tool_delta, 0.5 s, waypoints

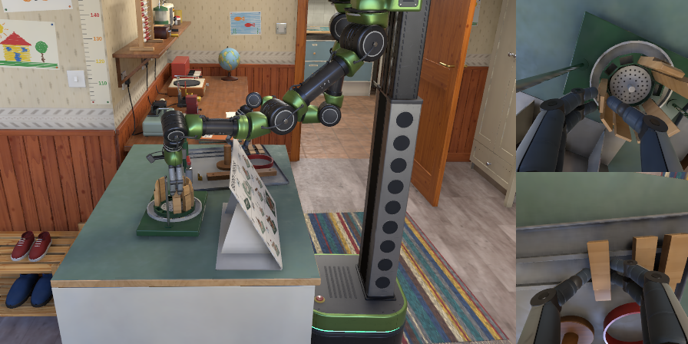R -78 759 2054, 0 100 0, 97 0 24, 24, tips 0 -23 145, 12 19 146, -12 18 147. L -261 663 1393, 2 99 -10, -30 10 95, 12, tips 0 15 144, 12 -14 147, -12 -14 147. Base. Camera 790, 1 39 92, 100 -2 0

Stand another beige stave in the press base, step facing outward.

R469486444501486489480t500528488i500479491m500478490 L509523411520543532517t500508501i500491500m500490500
